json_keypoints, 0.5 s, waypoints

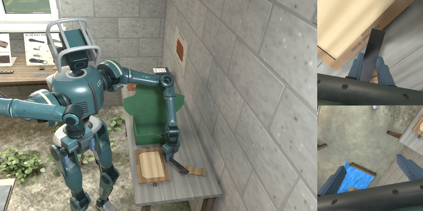R 388 -284 1248, 0 0 -100, 0 100 0, 110. L 461 281 833, 0 0 -100, 14 99 0, 28. Base. Camera 1055 -710 2064, -47 66 -59, 79 61 6
{"right": {"points": [387.6, -284.5, 1367.6, 387.5, -349.4, 1247.6, 387.6, -219.4, 1247.6]}, "left": {"points": [460.6, 281.9, 952.8, 464.4, 305.2, 832.7, 457.5, 257.4, 832.9]}, "base": [0.0, 0.0, 0.000]}

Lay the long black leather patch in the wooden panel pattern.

{"right": {"points": [387.5, -284.3, 1367.8, 387.5, -349.3, 1247.8, 387.5, -219.3, 1247.8]}, "left": {"points": [380.8, 275.5, 940.8, 394.6, 290.9, 820.6, 366.7, 257.6, 821.0]}, "base": [0.0, -0.1, 0.000]}
